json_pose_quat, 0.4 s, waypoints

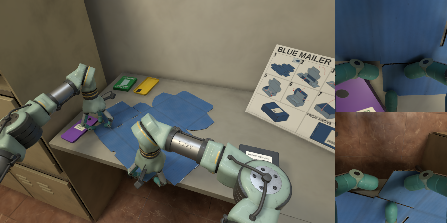R 483 -6 1, 7 13 -99, 45 88 15, 40, tips 0 -28 132, 24 14 132, -24 14 132. L 635 299 0, -10 -7 -99, 6 -100 6, 39, tips 0 28 132, 23 -13 131, -24 -14 132. Base. Camera 136 -226 615, 71 29 -64, 34 -94 -5
{"right": {"position": [0.483, -0.006, 0.001], "rotation": [0.021, 0.232, 0.970, 0.071], "gripper": 0.040, "thumb": [0.000, -0.028, 0.132], "index": [0.024, 0.014, 0.132], "middle": [-0.024, 0.014, 0.132]}, "left": {"position": [0.635, 0.299, 0.000], "rotation": [0.033, 0.998, 0.031, -0.052], "gripper": 0.039, "thumb": [0.000, 0.028, 0.132], "index": [0.023, -0.013, 0.131], "middle": [-0.024, -0.014, 0.132]}, "base": [0.000, 0.000, 0.000]}

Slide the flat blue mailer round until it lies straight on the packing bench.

{"right": {"position": [0.488, 0.000, 0.000], "rotation": [0.019, 0.232, 0.970, 0.069], "thumb": [0.000, -0.028, 0.133], "index": [0.025, 0.014, 0.134], "middle": [-0.024, 0.015, 0.133]}, "left": {"position": [0.633, 0.295, -0.002], "rotation": [0.034, 0.997, 0.030, -0.058], "gripper": 0.042, "thumb": [0.000, 0.028, 0.133], "index": [0.025, -0.015, 0.134], "middle": [-0.024, -0.014, 0.134]}}
